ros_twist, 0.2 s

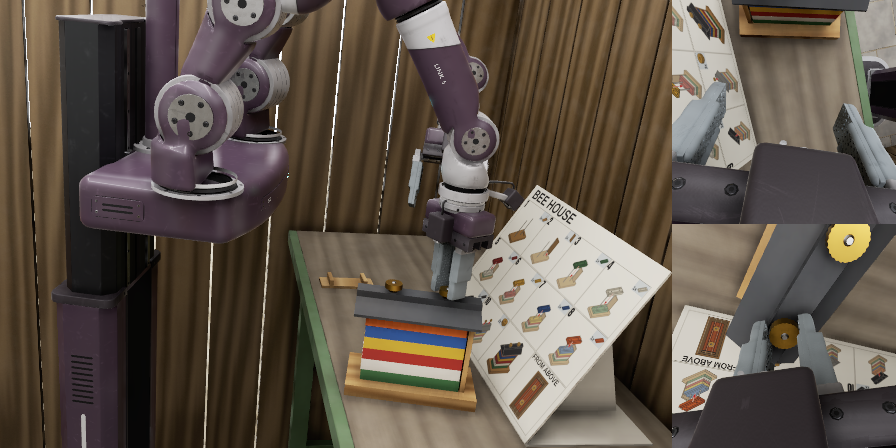R 436 -173 174, 0 0 -100, -63 77 0, 25. L 428 1 250, -7 -46 -88, -99 16 -1, 94. Base. Camera 321 -1108 555, -6 95 -31, 99 9 9

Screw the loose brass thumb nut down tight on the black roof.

right_twist: {linear: {x: 0.000, y: 0.000, z: 0.000}, angular: {x: 0.01, y: 0.02, z: -1.46}}
right_gripper: {position: 0.000}
left_twist: {linear: {x: 0.000, y: 0.000, z: 0.000}, angular: {x: 0.00, y: 0.00, z: 0.00}}
left_gripper: {position: 0.094}
cmd_vel: {linear: {x: 0.000, y: 0.000}, angular: {z: 0.00}}
